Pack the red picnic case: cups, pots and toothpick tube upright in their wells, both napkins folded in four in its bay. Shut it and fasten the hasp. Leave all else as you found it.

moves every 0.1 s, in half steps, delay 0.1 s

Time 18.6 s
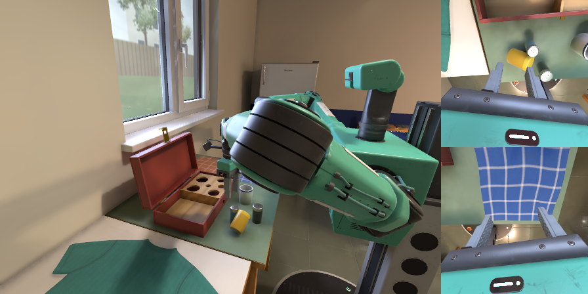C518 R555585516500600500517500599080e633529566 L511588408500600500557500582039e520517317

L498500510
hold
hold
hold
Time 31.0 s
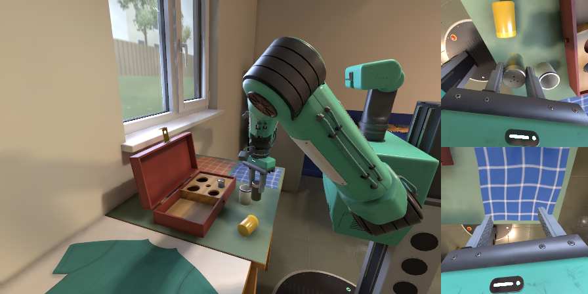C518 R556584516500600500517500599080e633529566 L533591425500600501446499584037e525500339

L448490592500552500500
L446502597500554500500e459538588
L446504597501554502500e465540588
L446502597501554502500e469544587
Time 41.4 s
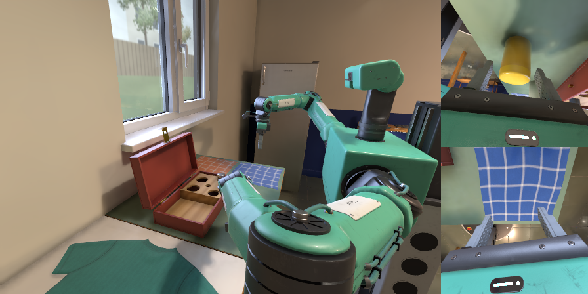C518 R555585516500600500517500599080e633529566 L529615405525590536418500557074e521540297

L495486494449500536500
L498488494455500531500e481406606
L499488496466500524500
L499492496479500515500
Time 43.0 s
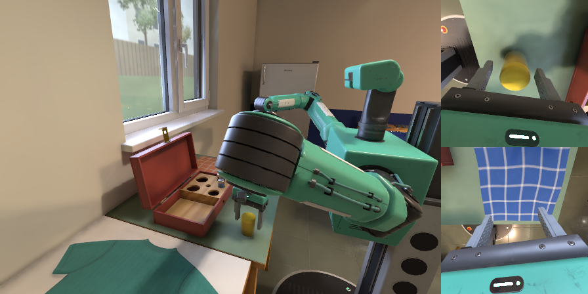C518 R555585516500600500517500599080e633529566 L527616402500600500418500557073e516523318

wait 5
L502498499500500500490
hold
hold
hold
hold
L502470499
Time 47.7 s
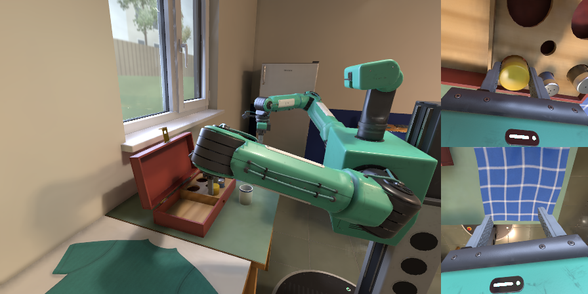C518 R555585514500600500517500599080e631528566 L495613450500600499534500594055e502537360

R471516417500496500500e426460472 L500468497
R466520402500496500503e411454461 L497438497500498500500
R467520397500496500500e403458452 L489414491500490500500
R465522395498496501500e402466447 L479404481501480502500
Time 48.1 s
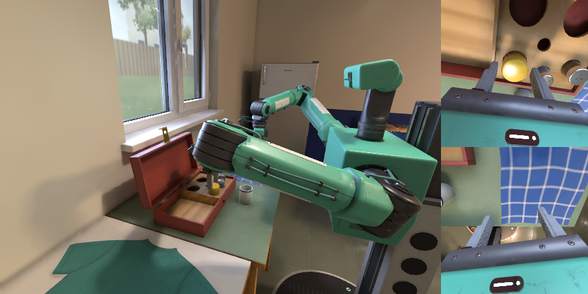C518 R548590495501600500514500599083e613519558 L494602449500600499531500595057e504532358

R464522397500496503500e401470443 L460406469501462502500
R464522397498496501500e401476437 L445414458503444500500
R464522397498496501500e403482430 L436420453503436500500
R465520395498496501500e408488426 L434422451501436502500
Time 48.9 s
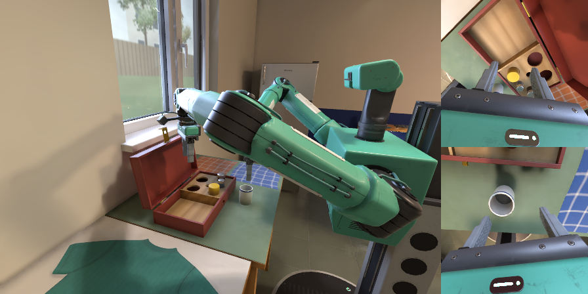C518 R533599453500600500509499600086e575511528 L468566431498600502447497585057e511517347

R491504471 L420440474501438502500
L410454490500442503500
L402470508500446503500
L399484521500452503500
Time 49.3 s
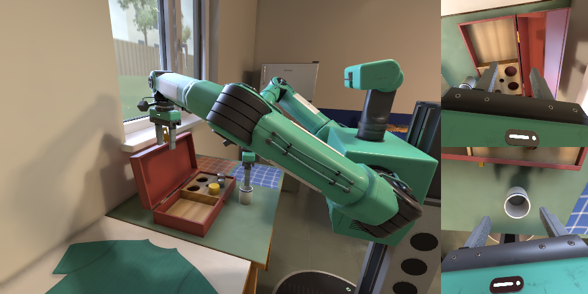C518 R531600449500600500508500600086e572511525 L448555428497600502415496553057e511517358

L416492522500462503500
L441496517500474503500
R502498499 L471498509500486503500
hold
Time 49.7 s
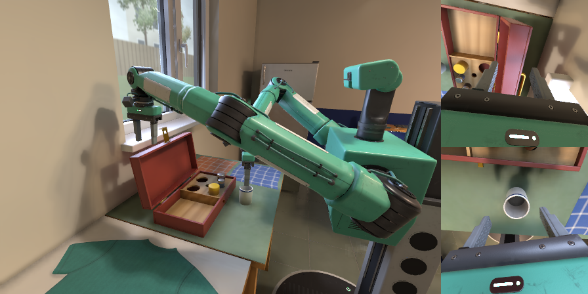C518 R531600449500600500508500600086e572511525 L434554431496600502406495533057e510523377

hold
hold
hold
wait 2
R501498502 L506500500
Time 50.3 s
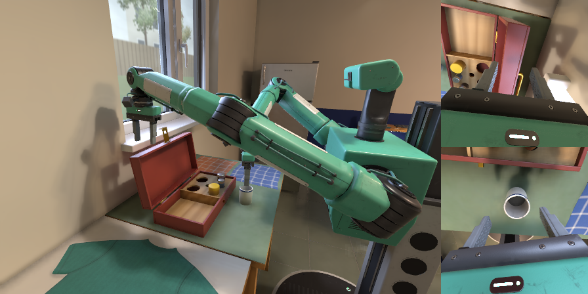C518 R531600449500600500508500600086e572512525 L434554432495600502406495533057e510523377

hold
R503500500
hold
hold
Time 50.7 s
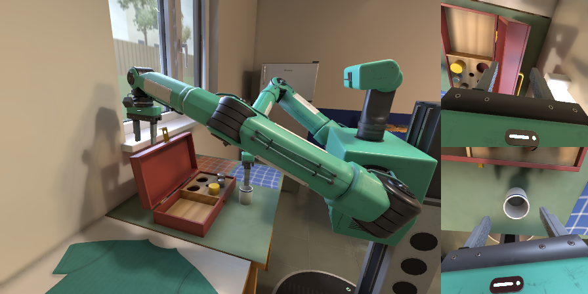C518 R531600450500600500508500600086e572512525 L434554432495600502406495533057e510523377

R503522503500500500494
R504544507500500500492
R504556507
R504554505e479524494
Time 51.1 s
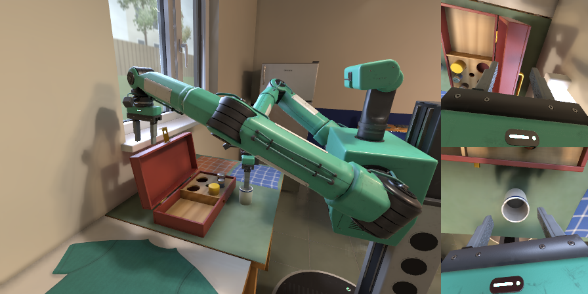C518 R531607451500600500508500600078e570515526 L434554432495600502406495533057e510523377

R503550500e479520491
R502538499
R503522500
hold
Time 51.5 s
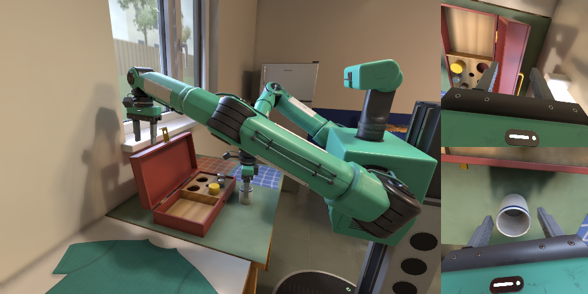C518 R532617451500600500508500600078e567519525 L434554432495600502406495533057e510523377

hold
R500498500501500502469
hold
hold
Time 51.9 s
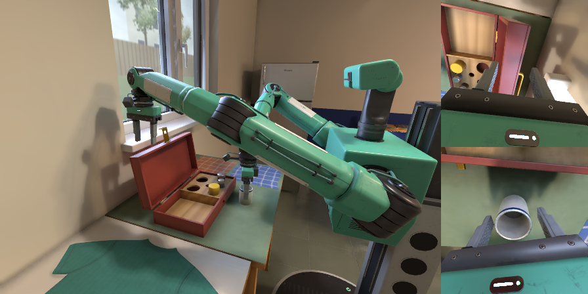C518 R531617451500600500508500600065e567518524 L434554432495600502406495533057e510523377

R503498500
hold
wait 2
R502468499
R502434499
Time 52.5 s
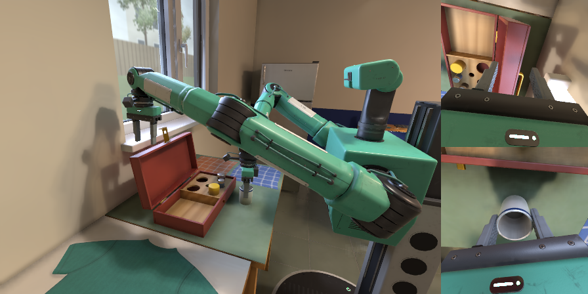C518 R532617451500600500508500600055e568517525 L434554432495600502406495533057e510523377

R500406500499500498500e532468510
R494396505e535466510
R469408519e525482510
R441434535e509502511
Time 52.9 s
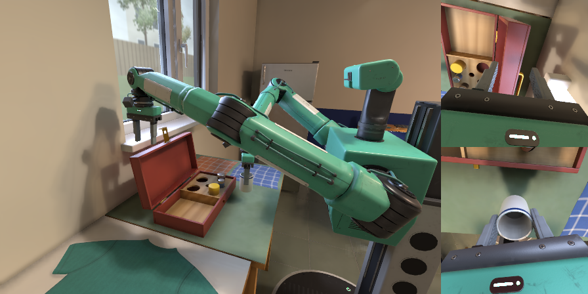C518 R530597452500600500508500600055e575511527 L435554432495600502406495533057e510523377

R417466548e491518508
R407490554e479528503
R405500555501500502500e473532499
R405502555e469534495
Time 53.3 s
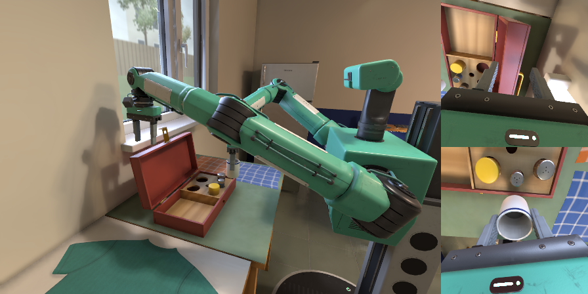C518 R511590462501600500508500600055e572515528 L434555432495600502406495533057e510524377

R405504555e467534489
R407506554
R414512550
R427522541
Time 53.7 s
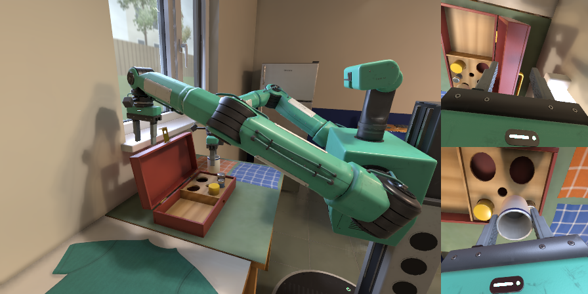C518 R490591474500600500508500600055e565523526 L434554432495600502406495533057e510523377

R453536528
R479544513
R494528502
R502508499
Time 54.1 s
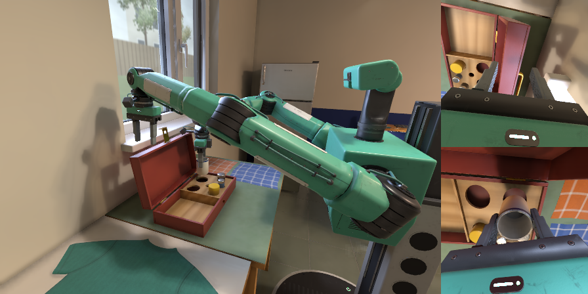C518 R481599480500600500508500600055e561529525 L434554432495600502406495533057e510523377

hold
hold
hold
hold
R501516502e492506494
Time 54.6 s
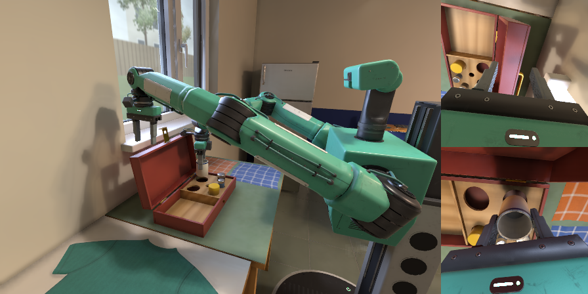C518 R481599479500600500508500600055e561529525 L434554432495600502406495533057e510523377

R500530503
R498532501
R500528500
R503528500
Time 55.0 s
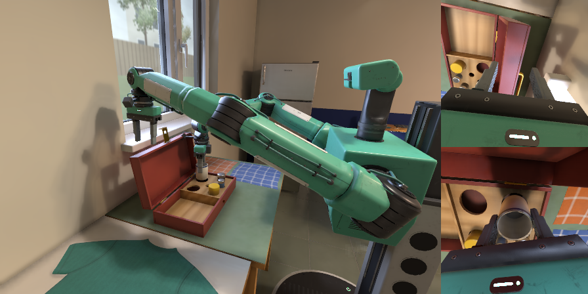C518 R481605480500600500508500600055e560531525 L434554432495600502406495533057e510523377

R503530500
R503534500
R503538500
R503524500
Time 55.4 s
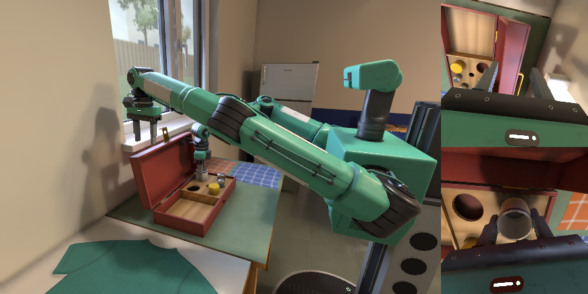C518 R481613480500600500508500600055e558535526 L434554432495600502406495533057e510523377

hold
R502502499
hold
R502502499500500500510
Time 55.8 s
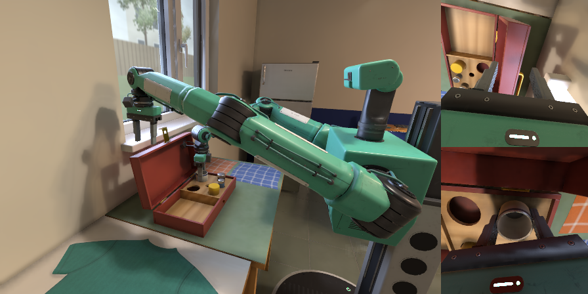C518 R481615480500600500508500600055e558536526 L434554432495600502406495533057e510523377

hold
hold
hold
R503492500
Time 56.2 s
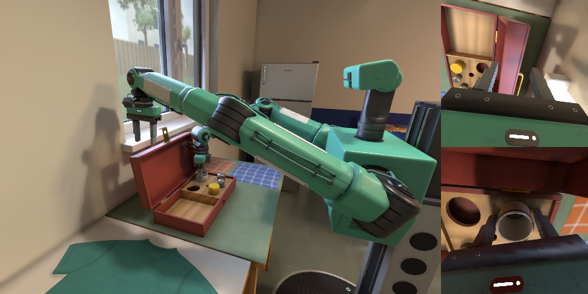C518 R481615480500600500508500600065e558536526 L434554432495600502406495533057e510523377

R503468500
R503440503e509474495
R510422521e520464504
R518420543
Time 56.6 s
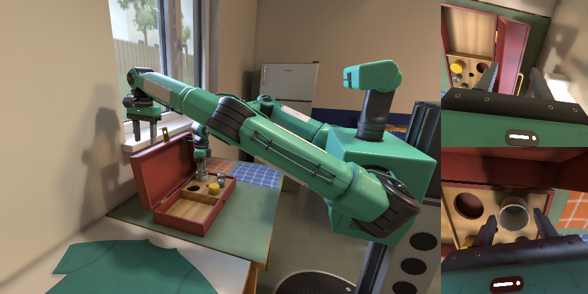C518 R482604482500600500508500600065e561530526 L434555432495600502406495533057e510523377

R529440570
R535468593 L506502500
R539482604e552500561 L504524499
R535484602e550500552 L504546499
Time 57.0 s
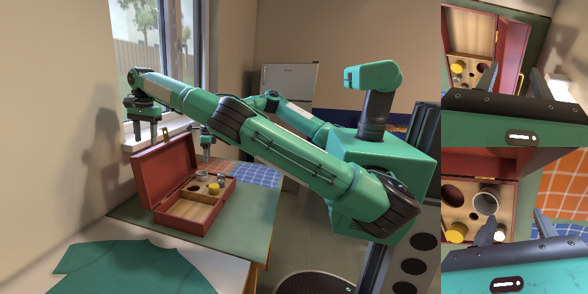C518 R488596500499600500508500600065e572527538 L435556432495600502406495534057e509524375

R519486589e533506535 L506558495501500502500
R497490574502502499507 L515558493503500503497e492504457
R481492551502506499500 L534532484505500512500
R473496533500510500500 L556504476506500519500
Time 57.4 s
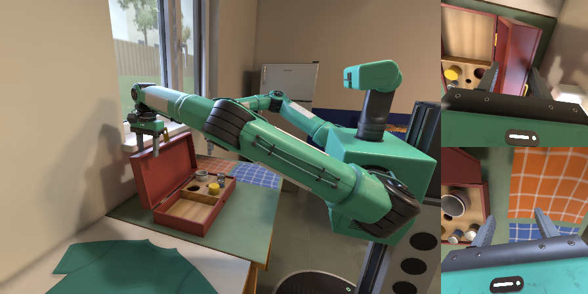C518 R488594517500600500510500600072e577528543 L438568431491600503406490533054e508522363

R467494520501512502505 L575494470508500522500
R459496517501510502500 L582498469511500525500
R454500513500510500504 L586508468511500528500
R451502513500510500500 L587518470509500526500
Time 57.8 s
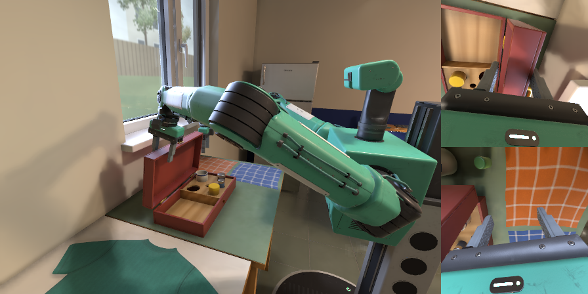C518 R480593521500600500518500598081e571532539 L454568424471595510410470532054e515513338

R451500508500510500504 L584528472511502525503e534482423
R450502500500510500500 L580538473511502525500
R447508485501508502479 L577548473508500522505
R442518463 L571558476506500519500e506518458
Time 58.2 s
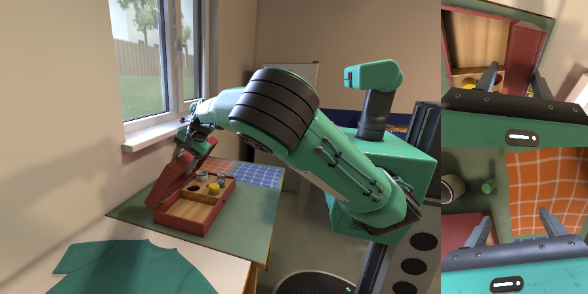C518 R468594521500600500525500597085e560537529 L471576418453587517418450529062e523510322

R444520450501500502467 L558558482503500513504e491534468
R457518450 L542548485504500507500
R476512466 L526532491502500506500
R493504485
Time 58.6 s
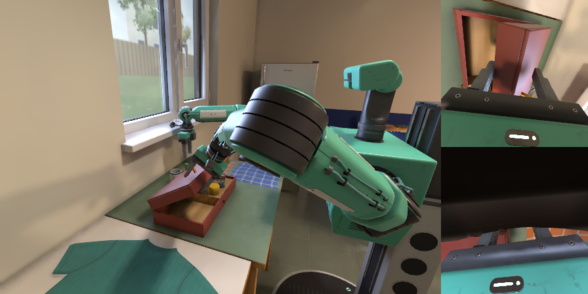C518 R458598512500600500525499597052e551542517 L481587415447582519423443528066e522515317

hold
hold
hold
R503520500500500500494
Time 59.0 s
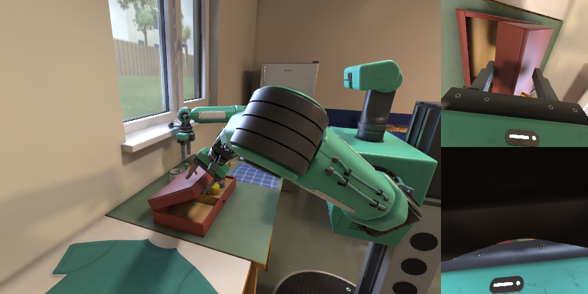C518 R457598512500600500525500597052e551543516 L481588415446582519423443528066e522515317

R503544503500500500492
R503556503
R503554503e492526499
R504548502e493522498 L503498500
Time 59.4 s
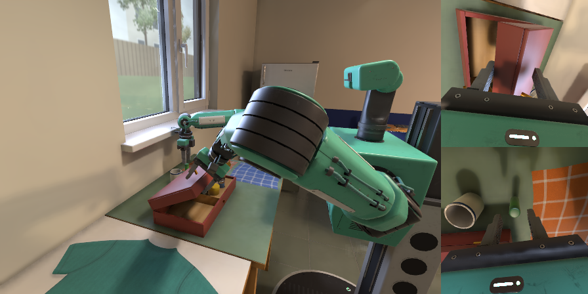C518 R457609512500600500525500597044e550547518 L481587415447582519422443528066e522515317

R504540502
R503524500
hold
hold
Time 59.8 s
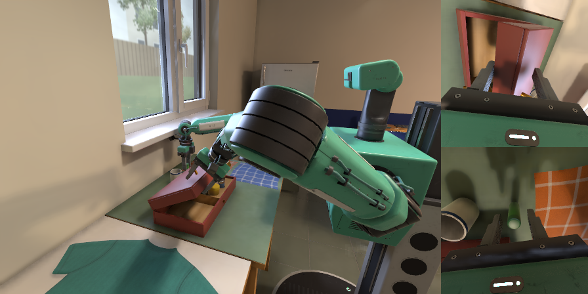C518 R457615512500600500525500597044e550550518 L481588415447582519423443528066e522515317

R504496499500500500469
hold
hold
hold
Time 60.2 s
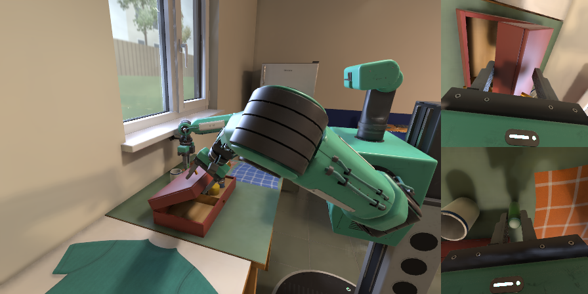C518 R457615512500600500525500597021e550549518 L481588415447582519423443528066e522515317

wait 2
R503498500500500500490
R504492502 L498494501500500500494
R504468502 L485474507499500496500
R504440507 L466452513498500491494
R512424529 L448438519495500488500
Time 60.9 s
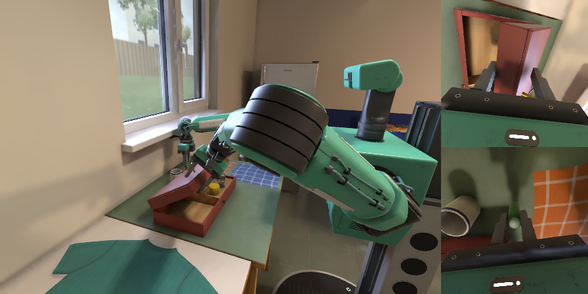C518 R458608513500600500525500597021e550547518 L478582416449584519421446528055e522514318

R526422552 L434436525493500482497
R546428560 L425442530490500477500
R567440548 L420454532489500472500
R588458517e573446572 L417466532491498471500e463512595
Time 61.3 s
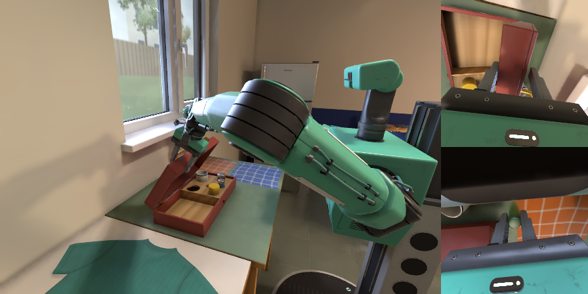C518 R467594523500600500525500597021e560537529 L461570422465593512413463532052e517514330

R600476485e577450568 L414476532491498471503
R603486467e574460558 L415486530489500472500
R598490463e567470548 L417496529491500474500
R593492455499502498500e558476537 L429502524492500478500
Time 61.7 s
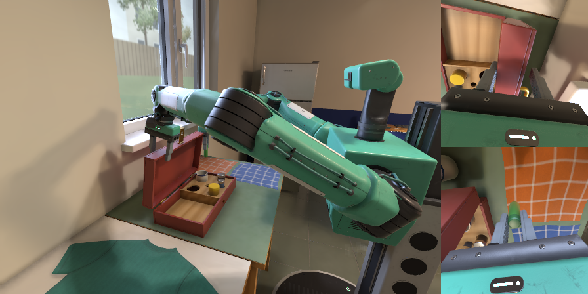C518 R488590518500600500525500597021e578527543 L443567429487599505407486533055e509520354

R588492440e548476525 L442506518494500484500
R559492418e514480498 L468504509496500493500
R521492398e475486471 L489500499
R489496386e447488448 L498498494500498503503
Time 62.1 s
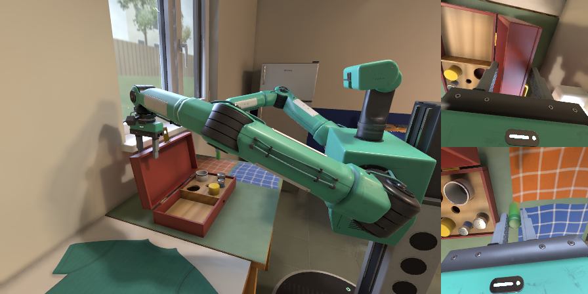C518 R500589502500600500526500597021e582521543 L435568432496600502406495534055e507526370

R472498387e437492436 L500500494500498500503
R464500391e434498430
R464500394e436502428 L502498499
R471506401e441506432 L502496499500500503500
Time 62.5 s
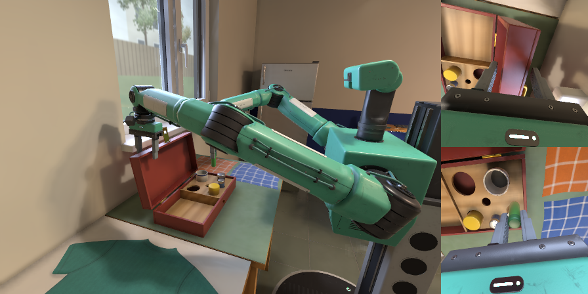C518 R493589479501600500526500597021e569520529 L435568432496600502406496534058e507527370

R475514413e451510440
R488530439
R499544472
R505532493
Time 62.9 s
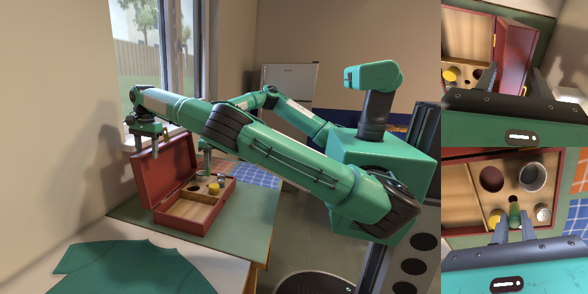C518 R490596465501600500526500597021e562522520 L434568432495600502406495534058e507526370

R504512499
hold
hold
hold
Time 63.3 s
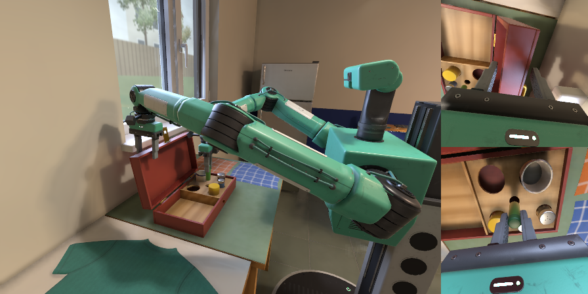C518 R490597465500600500526500597021e561523520 L435568432495600502406495534058e507526370

hold
hold
hold
L503496497
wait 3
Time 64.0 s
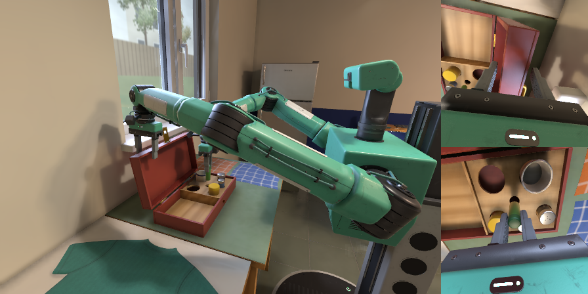C518 R490597465500600500526500597021e561523520 L434568431495600502406495534058e507526370

R503514500
R506530500
R504534499 L503500500
R503528500
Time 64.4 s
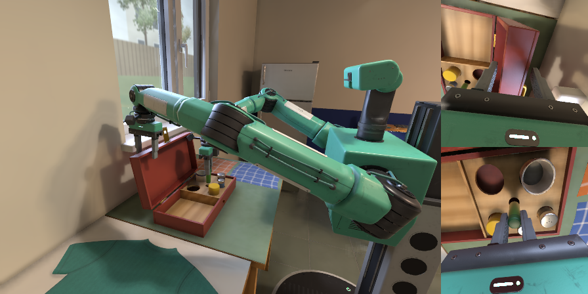C518 R490603465500600500526500597021e561525521 L434568431495600502406495534058e507526370

R503528500
R502530499e490512495
R502536499
R503536500
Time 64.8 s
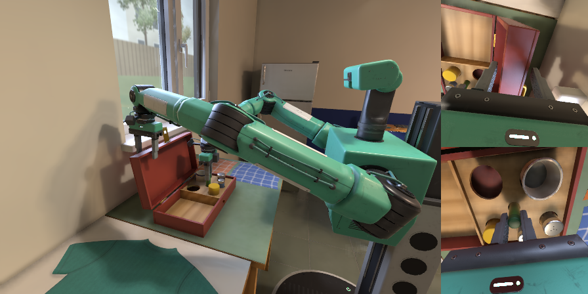C518 R490610465500600500526500597021e559527521 L435568432495600502406495534058e507526369

R503524500
hold
hold
hold
hold
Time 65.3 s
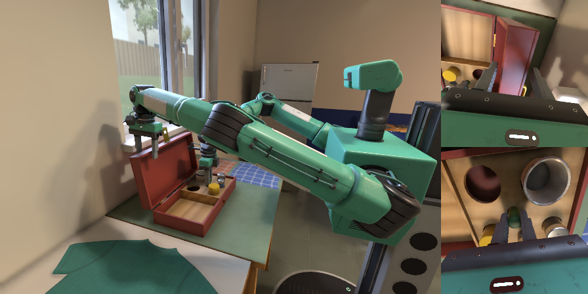C518 R490613465500600500526500597021e558529521 L434568432495600502406495534058e507526369

R501498502500500500510
hold
hold
R502498499
R502482499
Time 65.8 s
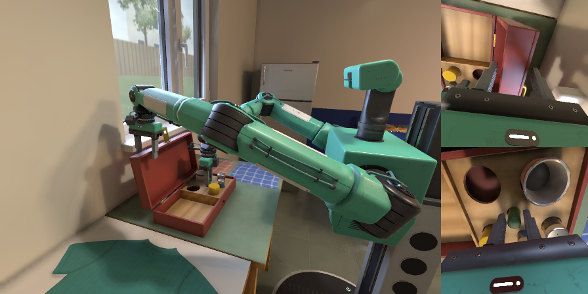C518 R490613465501600500526500597031e558529521 L434568432495600502406495534058e507526369

R502454499
R503430513
R506418534e527470516
R509432563e536476533
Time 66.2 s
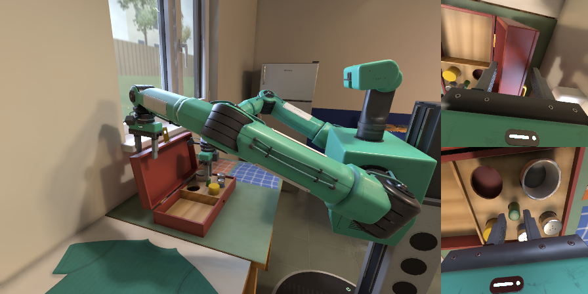C518 R490602467500600500526500597031e562524523 L434568431495600502406495534058e507526369

R512462590e537494550
R512486609e540508558
R511494611e540512555
R510492610e539514551
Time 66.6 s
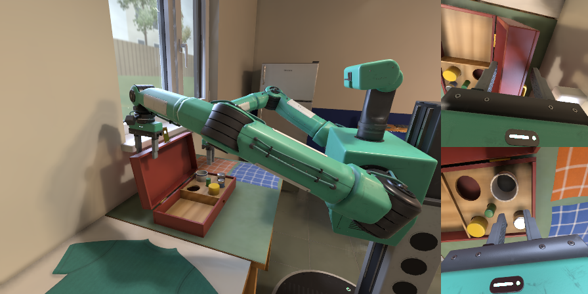C518 R492595487500600500526500597031e572523535 L434568432495600502406495534058e507526370

R510490610e539514548
R504492602500500500503e526516536
R488494587
R474496565503498503513 L515496493501500504497
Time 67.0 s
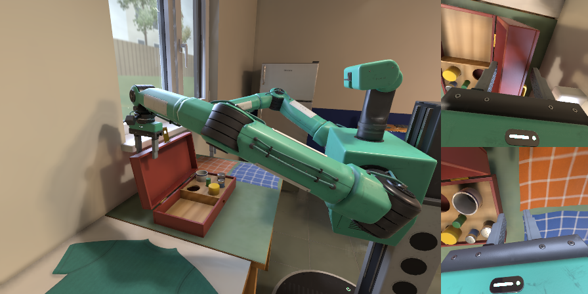C518 R493594510500600499526501597034e579526543 L435568432495600502406495534058e507526369

R465496546502496506500 L538492483505500512500
R459496530502494506513 L564488474508500522497
R457496521504494507500 L583492468509500526500
R455498515504494507512 L591502464511500528500
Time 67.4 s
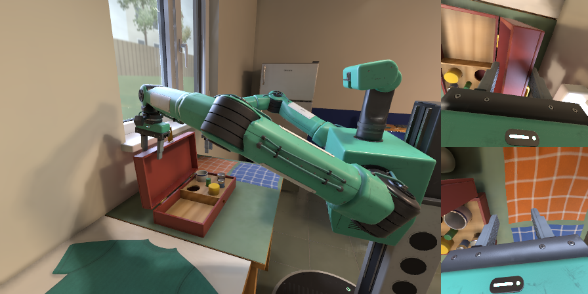C518 R484593520497600500522501597060e575529542 L444567428483598505407482533052e511517348

R451500510501494507500 L592514466511500528500
R447500503501494507514 L590526470511500528503e537480408
R448502495502494509500 L587536473511502528500e536486422
R446502480 L583546471511502525506e529494436
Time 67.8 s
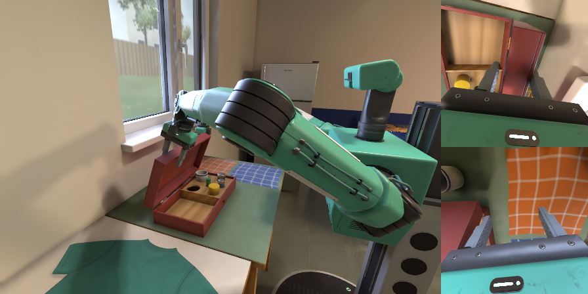C518 R473593522492600501518500598086e568533537 L463571421461591513414459530055e520512326

R444504459 L577558473508500519500
R442506436 L565562478506500516504
R447510417 L548556482503500510500
R450510405e445518415 L532538488502500506500e491524489
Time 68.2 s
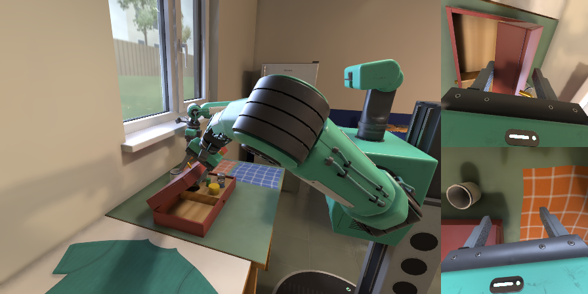C518 R460595511490600501517500599086e556537523 L478584416448583519422445528066e522513317

R453510403 L516516494e490520495
R458508412 L506502498
R470506431
R482502457
